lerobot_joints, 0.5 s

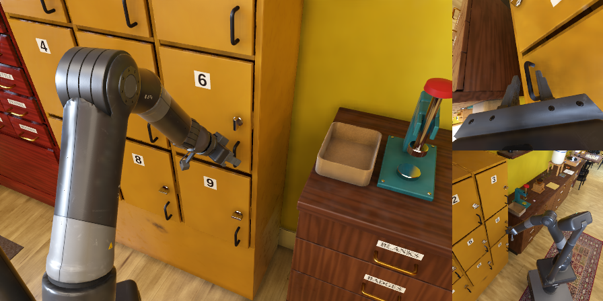R joints -57 28 -2 114 -85 24 115, 495 472 84, 65 19 -74, -29 96 0, 34. Camera 214 -331 811, 24 74 -63, 94 -33 -3
{"j1.pos": -56.7, "j2.pos": 28.1, "j3.pos": -1.9, "j4.pos": 113.7, "j5.pos": -84.8, "j6.pos": 24.3, "j7.pos": 115.2, "grip.pos": 31}

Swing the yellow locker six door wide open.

{"j1.pos": -56.6, "j2.pos": 29.8, "j3.pos": -2.4, "j4.pos": 112.6, "j5.pos": -86.3, "j6.pos": 23.6, "j7.pos": 116.6, "grip.pos": 6}
